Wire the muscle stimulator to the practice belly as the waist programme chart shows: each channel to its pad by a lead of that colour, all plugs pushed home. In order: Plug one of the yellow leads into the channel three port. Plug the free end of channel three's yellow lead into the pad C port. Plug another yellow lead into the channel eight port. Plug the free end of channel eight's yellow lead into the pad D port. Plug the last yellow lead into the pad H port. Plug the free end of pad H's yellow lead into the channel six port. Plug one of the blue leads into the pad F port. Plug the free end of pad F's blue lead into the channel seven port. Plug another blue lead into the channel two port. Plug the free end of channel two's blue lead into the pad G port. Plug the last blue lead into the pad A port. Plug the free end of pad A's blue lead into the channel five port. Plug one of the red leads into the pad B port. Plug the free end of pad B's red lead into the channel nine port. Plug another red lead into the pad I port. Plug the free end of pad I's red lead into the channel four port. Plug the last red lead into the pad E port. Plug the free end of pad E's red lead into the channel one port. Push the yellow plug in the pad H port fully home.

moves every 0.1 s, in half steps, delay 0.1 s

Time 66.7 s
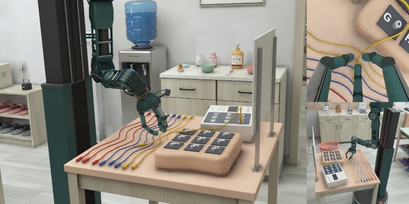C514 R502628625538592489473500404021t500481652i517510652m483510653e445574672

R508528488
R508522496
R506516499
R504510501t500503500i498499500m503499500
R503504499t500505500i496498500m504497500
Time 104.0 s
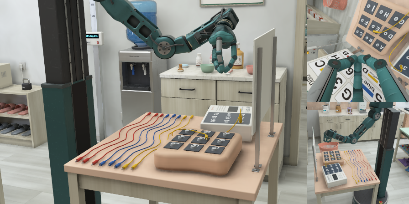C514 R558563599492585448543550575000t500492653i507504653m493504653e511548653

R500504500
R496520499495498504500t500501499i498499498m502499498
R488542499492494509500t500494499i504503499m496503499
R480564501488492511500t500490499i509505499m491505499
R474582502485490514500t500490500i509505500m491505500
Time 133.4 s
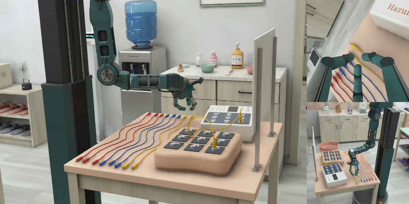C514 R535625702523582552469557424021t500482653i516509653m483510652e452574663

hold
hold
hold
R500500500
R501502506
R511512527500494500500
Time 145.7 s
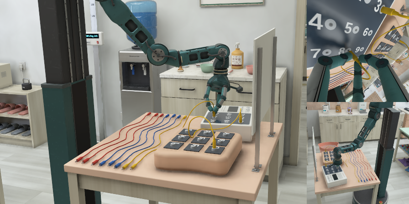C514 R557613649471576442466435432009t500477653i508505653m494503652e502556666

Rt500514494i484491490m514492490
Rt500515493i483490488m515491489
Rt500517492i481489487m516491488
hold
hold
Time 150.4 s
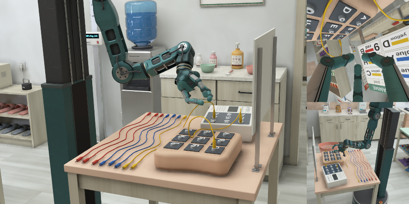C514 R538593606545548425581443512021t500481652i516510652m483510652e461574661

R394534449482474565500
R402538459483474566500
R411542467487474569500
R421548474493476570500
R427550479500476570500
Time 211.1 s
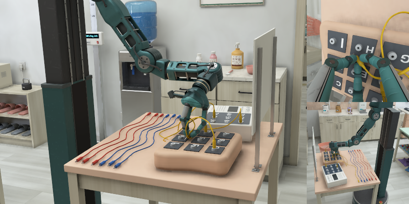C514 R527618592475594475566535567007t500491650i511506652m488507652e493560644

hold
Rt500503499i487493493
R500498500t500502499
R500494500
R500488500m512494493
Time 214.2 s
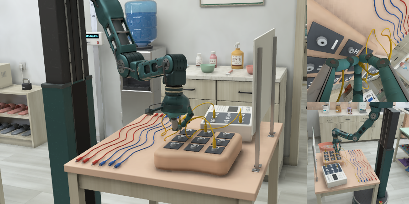C514 R519611590514582555525443578004t500493649i510506652m488507652e477561625

Ri483491489
Ri483491489
Ri483492489
Ri483492489
R500504500i483492489m516492490
R498510499503500499500i483492489m516492490
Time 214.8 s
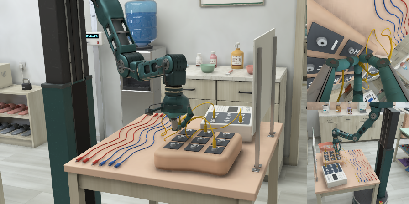C514 R519611590514582555525443578004t500493649i510506652m488507652e477561626

R497512501i483492489m516492490
R500510500i483492490m516492491
R500508500i483492490m516492491
R500508500i483492490m516492491
R500508500t500505497i483492489m516492490
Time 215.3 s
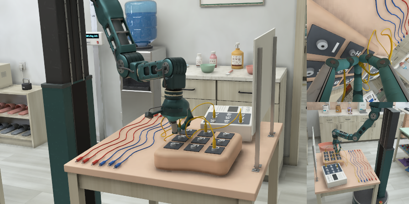C514 R518613590514581556525442578004t500493649i510506652m488507652e476561625

R500506500i483492489m516492490
Ri483492489m516492490
Ri483492490m516492491
Ri483492490m516492491
Ri483492490m516492491
Rt500506497i481492489m518492490
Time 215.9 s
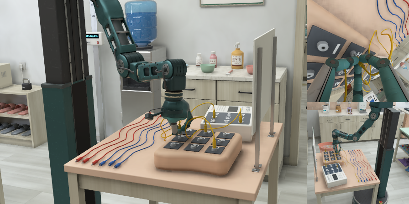C514 R518614590514582556525442578004t500493649i510506652m488507652e476561625

R500504500t500507497i480491488m519491489
R500506500t500507496i480491487m519491488
R499510502i480491487m519491488
R501512503i480491487m519491488
R499510504i480491488m519491489
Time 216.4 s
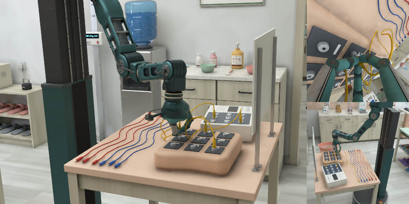C514 R518616590515582556525442578004t500494649i510506652m489507651e476561625

Ri480491488m519491489
Rt500506497i480491488m519491489
Ri480491488m519491489
Rt500505497i482492489m517493490
Rt500502499i492497496m507497497
Rt500499500i501500500m499500500
hold
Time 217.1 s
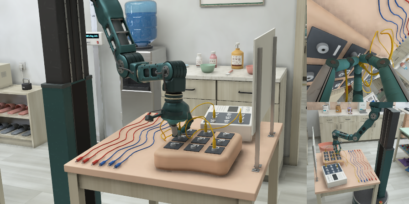C514 R518616591515582556525442578005t500494649i511506652m488507652e476561626

Rt500498500i501501500m499501500
Rt500497500i501501499m499501499
Rt500497500i502501499m498501499
Rt500497500
Ri502501500
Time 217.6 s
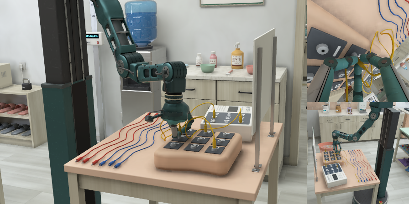C514 R518616591514581556525442578011t500490649i513507652m485509651e476561626

R502492501504498498500t500493502i505503501m496502501
R504484505509496494500t500492503m497502501
R504480508510496492500t500492503
R505480511510494492500t500497502i499499500m500500501
R504484508509496494500t500503501i496497500m503498501
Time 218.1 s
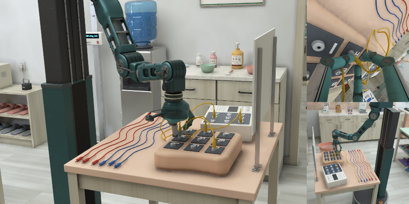C514 R519613592516578561521437575023t500481652i518510653m482510652e476560624

Rt500500501
Rt500501499i496497500m505497500
Ri495497500m505497500
Rm505497500
Ri495497500m505497500
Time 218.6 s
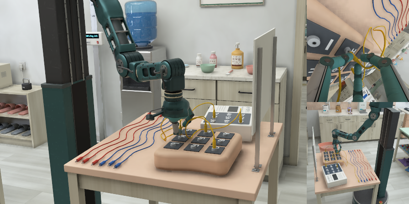C514 R519612593517575564519434573016t500479653i512507653m487507653e476560624

Ri495497500m505497500
Ri495497500m506497500
Ri497498499m506497499
Rt500506498i494496496m507496496
Rt500512495i487492491m513492490
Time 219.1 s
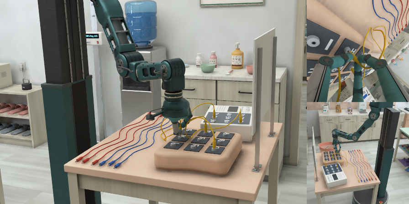C514 R519612593517575564519434573010t500479653i508504653m492505654e476560624

Rt500518492i480488485m520488484
hold
Ri481489487m519489487
hold
hold
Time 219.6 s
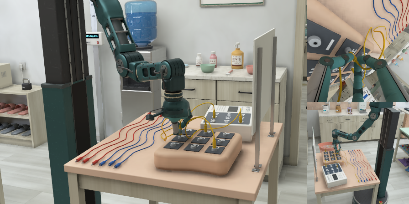C514 R519612592517576563519435573005t500480652i505503652m494504652e476560624

R501502506
R501504506
R501510506
R502516508
R502520508
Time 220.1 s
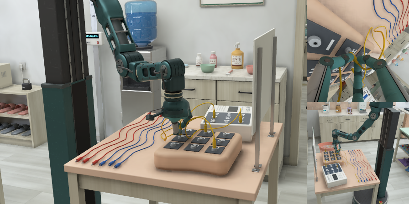C514 R519612592517576563519435574005t500481652i505503652m494504652e476560624

R503522509
R502526511
R502524511
R503522509
R502520508
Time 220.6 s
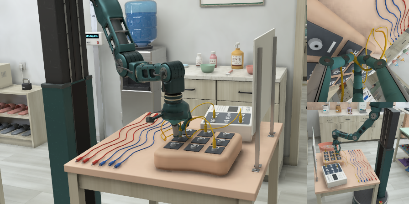C514 R519614592517576563518435574005t500481652i506503652m493504652e476560624

R502514508
R502508508
R502506508
hold
hold
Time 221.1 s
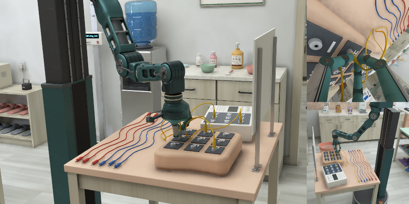C514 R519614592517576563519435574005t500481652i505503652m494504652e476560624

Rt500514494i484491489m516491489
Rt500509497i495497495m506496494
Rt500503500i507504500m495503499
Rt500500501i511506501m491505501
Ri511506501m490506501
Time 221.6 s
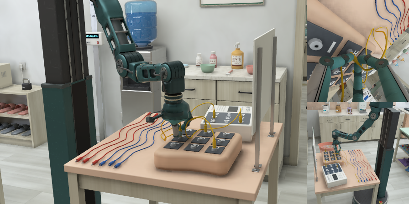C514 R519614592517576563519435574012t500481652i510506651m490506651e476560624

hold
R500492500i503502500m497502500
R497472486
R494460477501506498500t500501500i499500500
R493460478501520498500
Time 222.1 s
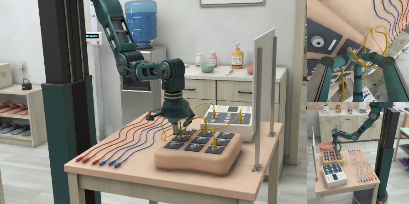C514 R519609590518575563519434573022t500481653i517510652m483510652e476559622

R508462496506536492500
R535458524511548481500
R558454553518556474500
R574450576527556472500
R578450591536554476500
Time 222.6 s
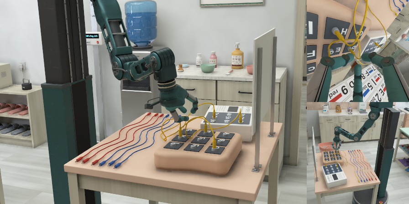C514 R530597598555562556535422552022t500481653i516509652m483510652e471564629

R575456599543552481500
R568464606548552487500
R559472614554552496500
R547482622556550507500
R533494628557546516500
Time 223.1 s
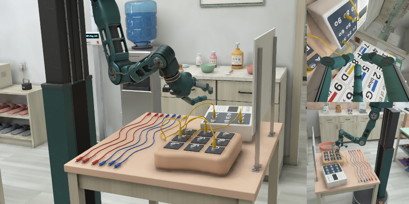C514 R548588626583537542542409496022t500481653i516509652m483510652e465571647

R519508630556542524500
R505520630556540532500
R490530627553538536500
R477538621552536541500
R470546613550534544500
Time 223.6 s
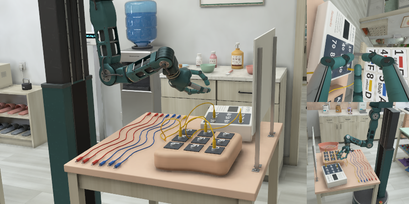C514 R548593659585545528552440439022t500481653i516509652m483510652e452574662

R465554603549534546500
R462558590549534546500
R462560579547532547500
R464560570547532547500
R466558564546534549500
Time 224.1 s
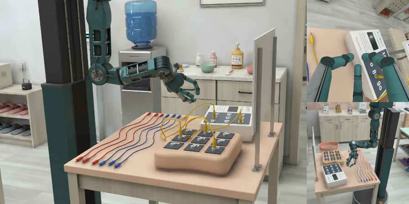C514 R537610684567569529539500408022t500481653i516509652m483510652e442574665

R467556558545534551500
R470550554545532551500
R472542551545532551500
R477536547544532552500
R481530541540530552500
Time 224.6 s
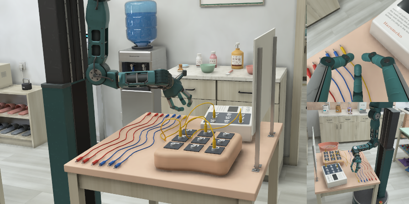C514 R529621697543580541503544410022t500481653i516509652m483510652e440574665

R489522534535528548500
R493514524528526544500
R498510513519522535500
R499506504511516522500
R502502501506508509500
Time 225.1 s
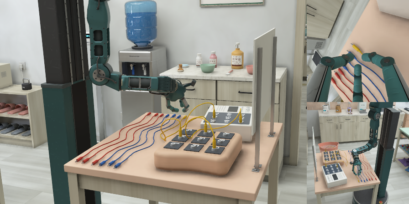C514 R527625702524582552467557425022t500481653i516509652m483510652e443574664

R500500500
hold
hold
R511514522
R521528546497500501500
R524538553
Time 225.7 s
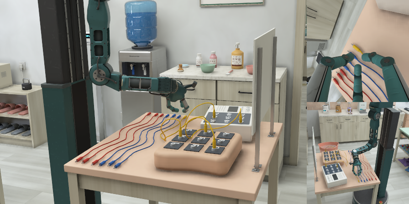C514 R529627706524582552466558426022t500481653i516509652m483510652e446574663

R519542543
R513536524
R508524506501504498500
R509514494508512496500
R513508492515520493500
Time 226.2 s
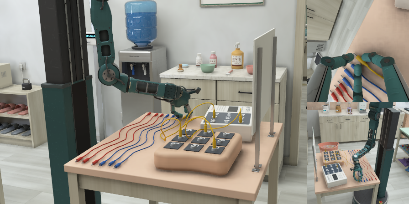C514 R533636713525582552464557426021t500481653i516509652m484509652e451574664

R514506490520522489500
R512506489523518484500
R506510492523508484500
R498514496519500486500m500500501
R498512499510498492500i501501501
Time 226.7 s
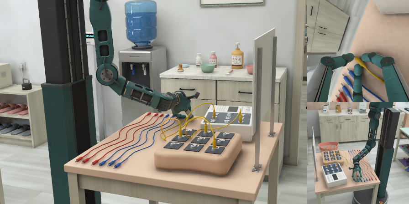C514 R536636711541567562463574444019t500481653i515509651m485509651e451574664

Rt500502499i500500501m500500501
R499512502t500504499i499499500m501499500
Rt500507497i495497498m505497498
R499512502t500510496i491495496m508495496
R499512502t500505498i495497498m504497498
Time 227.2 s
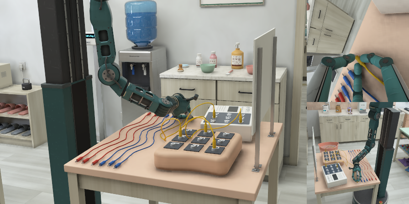C514 R536637711542564564465577446010t500486651i512507650m489507650e452574664

R499512502t500504498i494496497m506496497
Rt500499500i497498498m503498498
R499514502t500501499i494497497m506497497
Rt500501500i493496497m507496497
Rt500502499i493496497
hold
R499506502
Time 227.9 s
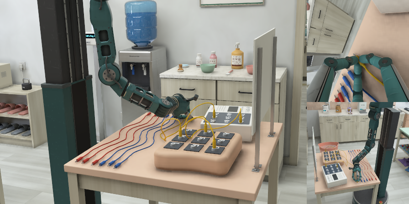C514 R536637711542564564465577447005t500492648i511506650m490506650e453574664

R499498502
R499486502
R499476502m507496496
R500468500
R498466499
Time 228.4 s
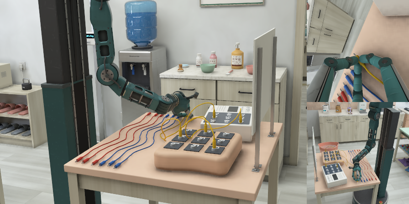C514 R535633711542565564465576446005t500492648i511506650m489506650e449575663

R500478500
R502492501
hold
hold
hold
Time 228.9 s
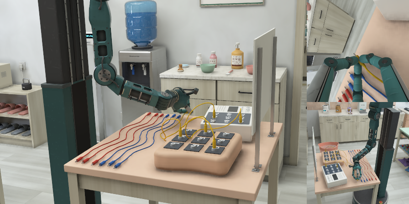C514 R536630711542565564465576446005t500492648i511506650m489506650e447574663

hold
hold
hold
R500500500
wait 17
R505484486491492503500t500499501i495497497m505497497
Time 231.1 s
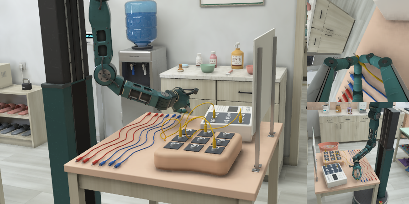C514 R536630711542565564465576446005t500492648i511506650m489506650e447574663

R512466469478484507500t500502499i491495494m509495494
R534452451465480508500t500503499i489494494m510494494
R557444439456478511500m511494493
R574430432449484513500t500502499
R576422429444494514500
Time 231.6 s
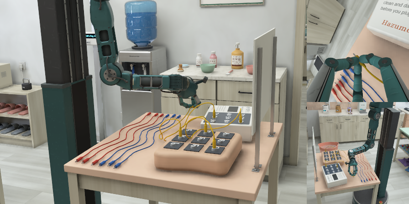C514 R546618698527585545471552420003t500495647i510506650m490506650e459574663

R566424419440508517500
R551434406437520520500
R541446399435522520500
R542454398432518524500
R554456401433510526500
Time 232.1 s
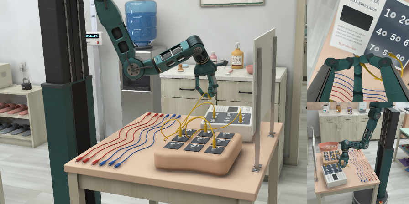C514 R559602671512599489455495411003t500495647i510506650m490506650e483568663

R565458404439502528500
R556476395452498530500
R537504387466498532500
R512534391471500531500
R494550411473502528500
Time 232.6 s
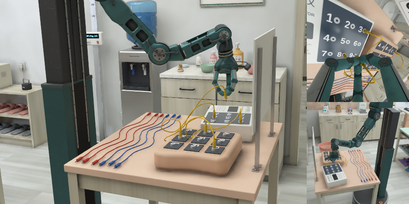C514 R570599642486586451462449423003t500495647i510506650m490506650e507553661

R491550450476500520500
R497542486482496512500
R502542504489494505500
R501542506
R499528502
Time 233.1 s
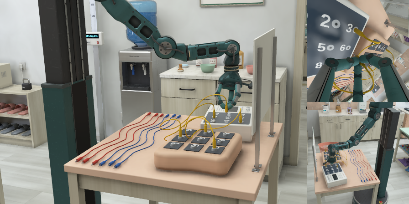C514 R569610636478576439469435431003t500495647i510506650m490506650e510549661

R498512499
hold
hold
hold
hold
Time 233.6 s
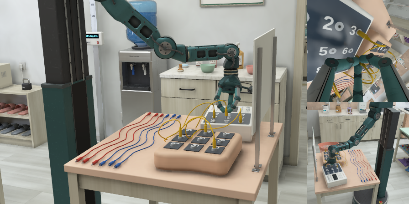C514 R569611636478576439469435430003t500495647i510506650m490506650e510549661

hold
hold
hold
hold
hold
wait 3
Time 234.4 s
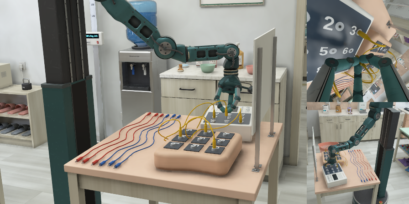C514 R569611636478576439469435430003t500495647i510506650m490506650e510549661

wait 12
R500506500499502502500
R498510499497502501500
R500512500497500501500
R500510500
R500508500
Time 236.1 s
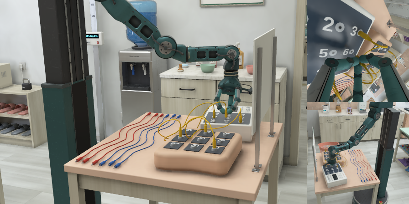C514 R569613636477575438469434431003t500495647i510506650m490506650e511548661

R500508500
R500508500
R500506500
Rt500502499i489494494m511494494
Rt500497502i496498498m504498498
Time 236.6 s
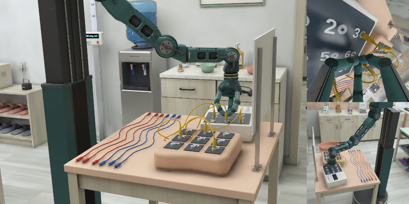C514 R569615636477575438469434431002t500495647i510506650m490506649e511548661

Rt500493504i501501501m499501501
hold
Rt500500501i496497498m505497498
Rt500508496i489494494m511494494
R502500501496500502500t500510495i488493493m512493493
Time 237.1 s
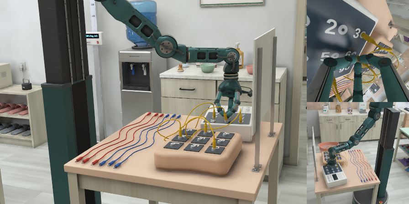C514 R569615636477575438469434431003t500490650i509505649m491505649e511548661

R502502504491500503500
R503502507488500504500t500499503i502501504m498501504
R501504506487500505500
R502504504489500505500
R502506501496500502500t500504501i498499501m502499501
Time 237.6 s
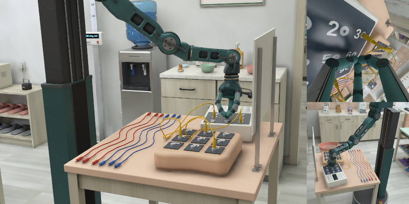C514 R569616637475568432472427438002t500491652i508505652m492505652e516542665

R500508500t500505500i496498500m504498500
R499508497
R498506499t500504498i496498498m504498498
Rt500506497i494496497m506496497
hold
